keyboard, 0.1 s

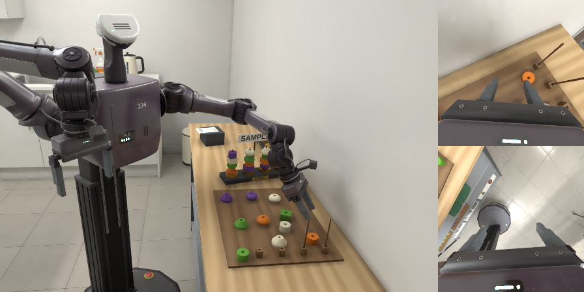R -301 384 683, 0 100 0, -62 0 -78, 110. L 323 614 931, 51 82 -25, -43 0 -90, 55. Base. Camera 702, 1 38 92, 100 -3 0

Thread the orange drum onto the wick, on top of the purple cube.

L> d1 f5 s17 e1
